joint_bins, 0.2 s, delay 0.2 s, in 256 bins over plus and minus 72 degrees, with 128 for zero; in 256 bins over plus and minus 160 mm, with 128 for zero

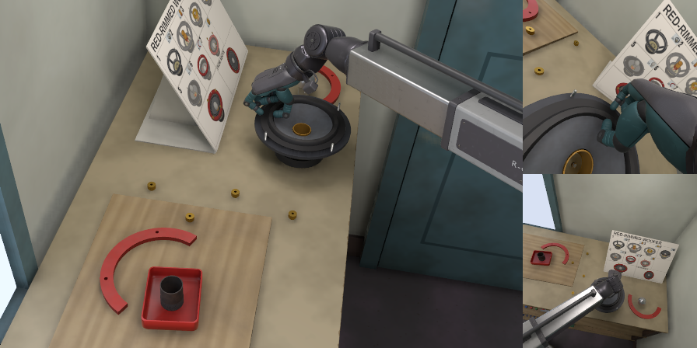R joints 29 83 223 25 -58 -50, 754 -311 91, -5 -3 -100, 98 20 -5, 5, tips 18 29 105, 18 65 105, 7 33 71, -7 29 64, -17 31 57. Torso joints 703. Base. Camera 383 818 1059, 23 -68 -70, -92 -37 7

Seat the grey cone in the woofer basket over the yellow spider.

128 128 128 128 128 128 0 127 124 130 127 133 130 128 128 128 128 128 129 128 128 128 128 128 128 128
